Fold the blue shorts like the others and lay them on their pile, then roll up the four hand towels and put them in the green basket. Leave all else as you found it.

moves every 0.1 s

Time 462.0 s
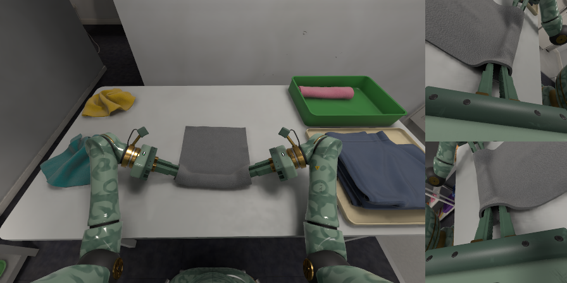C552 R533619309412547493514540591013e565612244 L476620310588547492513460409013e441612245 E500552

R514492501 L486492501
R514492501 L486492501
R514493501 L486492501
R511494501 L489494500
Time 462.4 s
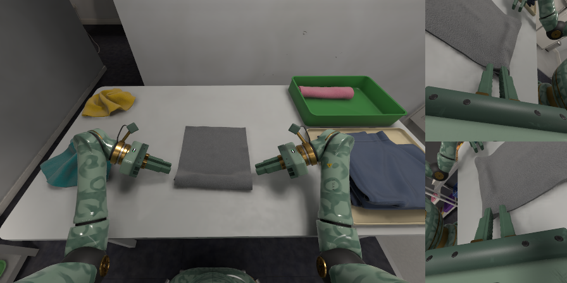C552 R539616310412547493514540591013e573612245 L469617310588547492513460409013e433611246 E500552

R507495500 L493496500
R504498500 L496498500
hold
hold
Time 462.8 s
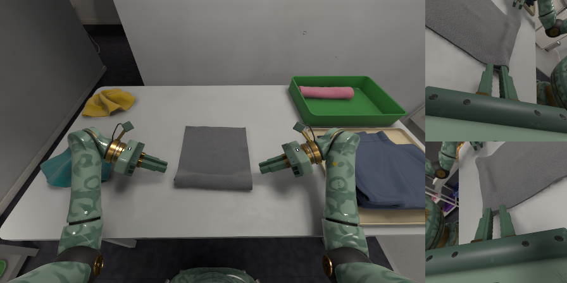C552 R541615310412547493514540591013e575611246 L467616310588547492513460409013e431611247 E500552

R500499499
R500499499497502500511 L500499499497498500512
R500500499481511498500e503500499 L500499499481489502500e496500499
R500500500463520496512 L500500500464480503516
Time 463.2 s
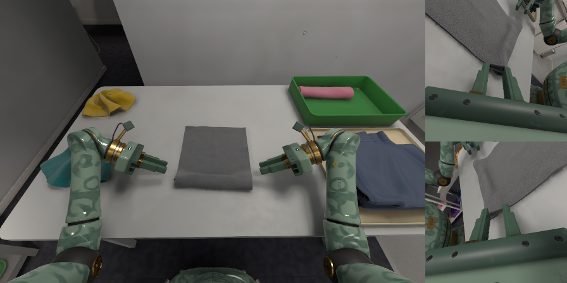C552 R541615310412547493524556579036e576611245 L468615310588547492523444420037e430611246 E500552

R500500500454524495500 L500500500455475504500
R500500500453525495512e520496496 L500500500453474504512e480496497
R500499499453526496500 L500499499454474504500
R500499499453526496512 L500499499454475504512
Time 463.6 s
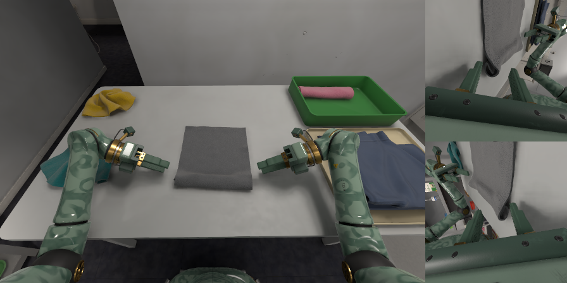C552 R540615310412547493546588511060e585610244 L468616310588548492547412487061e422609245 E500552

R501500500454525496500e520494498 L499499500454474504500e480494499
R501500500454525495500 L499499500454474503500
R500499499453525495500e519493499 L500500500454474503500
R500499499453525496500 L500500500453474504500
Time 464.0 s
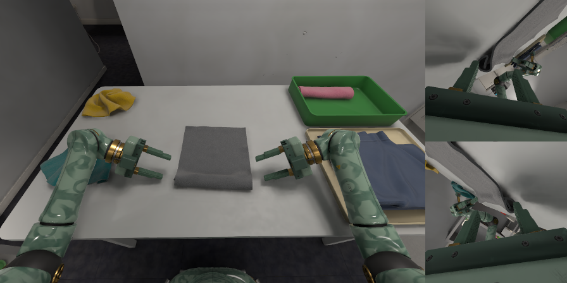C552 R540614310412547492541566437060e593607243 L468616310588547492542433562061e413606245 E500552

R500500500454525496500 L500499500453474504500e481491501
R501500500454525495500 L499499499454475504500
R501499499453525496500 L499499499454475504500
R501499499456524496500e516490501 L500499500457476503500e485490501
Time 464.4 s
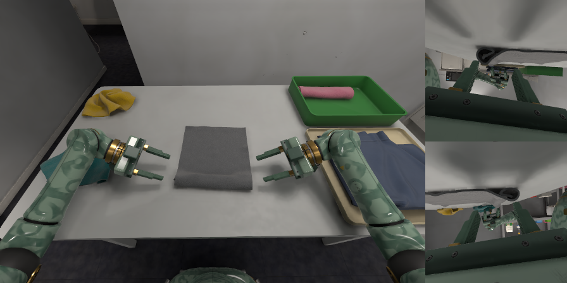C552 R541614310412547492511505401060e603602244 L467616310588548492513494599061e404602245 E500552

R500500500473515497500 L500499500473485502500
R500500500490505499500 L499500500490494501500
L500500500
hold
